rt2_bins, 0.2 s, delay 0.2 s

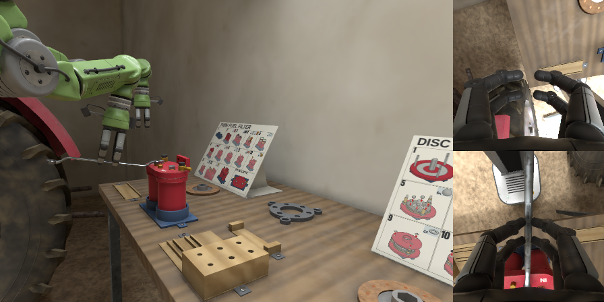R 322 74 970, -21 2 -98, 13 99 -1, 6, tips 19 -11 146, 18 11 146, -18 10 145, -18 -12 146. L 529 458 1032, 0 0 -100, -24 -97 0, 15, tips 19 15 131, 18 -16 131, -18 -15 131, -18 16 131. Base. Camera 195 -734 1109, 54 83 -14, 84 -54 2

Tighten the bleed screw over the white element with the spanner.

0 128 129 128 128 128 125 255 128 128 128 128 128 128 128 128 128 128 128 128 128 128 128 128 128 128 224 128 128 128 128 128 128 128 128 128 128 128 128 128 128 128
